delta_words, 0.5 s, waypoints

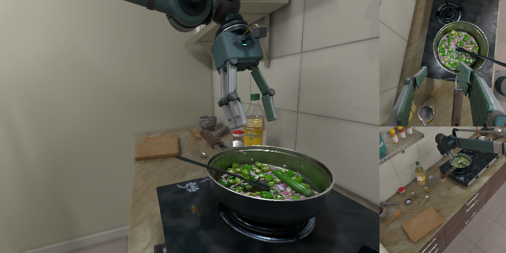R 154 98 454, 16 93 -33, -92 2 -39, 94. Camera 345, -2 24 97, 100 8 0

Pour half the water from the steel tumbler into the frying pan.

R left 18 away 117 tipnear 15 ccw 9 tipright 9
